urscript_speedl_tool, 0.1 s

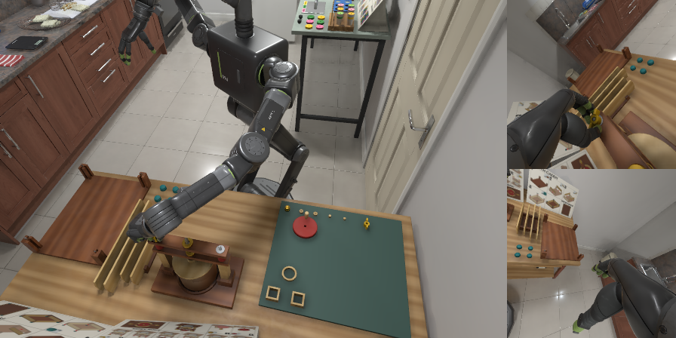R -473 605 1160, 0 100 0, -74 0 -67, 96, tips 15 -12 123, 21 106 124, 4 106 125, -13 107 122, -28 104 102. L -324 805 466, -1 100 0, 88 1 -48, 14, tips 19 -32 124, 23 -67 126, 6 -55 123, -10 -43 56, -22 -42 51. Base. Camera 1042, -3 74 67, 100 4 0

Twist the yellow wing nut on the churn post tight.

speedl(in_tool([-0.002, -0.003, 0.000, 0.00, 0.00, 0.00]), a=5) # right
rq_move(0) # right
set_thumb([0.000, 0.000, 0.000]) # right
set_index([0.000, 0.000, 0.000]) # right
set_middle([0.000, 0.000, 0.000]) # right
set_ring([0.000, 0.000, 0.000]) # right
set_little([0.000, 0.000, 0.000]) # right
speedl(in_tool([0.000, 0.000, 0.000, 0.00, 0.00, 0.00]), a=5) # left
rq_move(141) # left
set_thumb([-0.005, 0.052, 0.006]) # left
set_index([0.000, -0.049, -0.006]) # left
set_middle([0.001, -0.045, 0.001]) # left
set_ring([0.000, 0.012, 0.042]) # left
set_little([-0.010, -0.018, 0.012]) # left
set_base([0.000, 0.000, 0.00])
